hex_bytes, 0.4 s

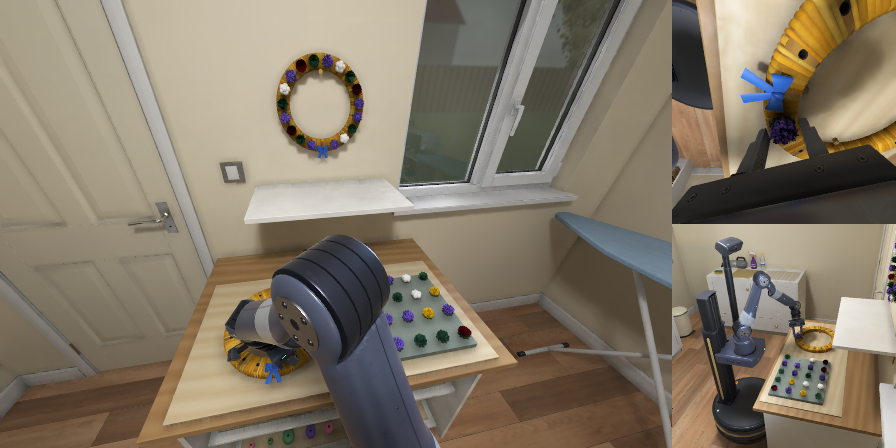R -129 627 361, 26 94 22, -65 0 76, 44. Base. Head -10 30. Camera 691, 0 50 87, 100 0 0

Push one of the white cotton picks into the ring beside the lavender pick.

7EB8047CF800800800936800800800800800
